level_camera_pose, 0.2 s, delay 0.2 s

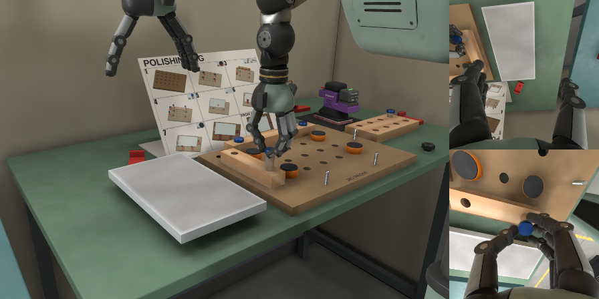R 102 298 793, 0 100 0, 83 0 -55, 23, tips 0 -18 145, 23 12 145, 0 22 148, -23 12 145. L -131 105 707, 0 100 -1, -89 0 -46, 126, tips 0 76 145, 23 -74 147, 0 -74 147, -23 -74 147. Base. Camera 405, 0 36 93, 100 0 0
R525575448500600500583500445023t500500500i500500500m500500500r500500500 L467526427500600499411500454126t500500500i500500500m500500500r500500500 B500500500

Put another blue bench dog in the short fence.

R525577448499600500583500445008t500506498i500501500m500490497r500501500
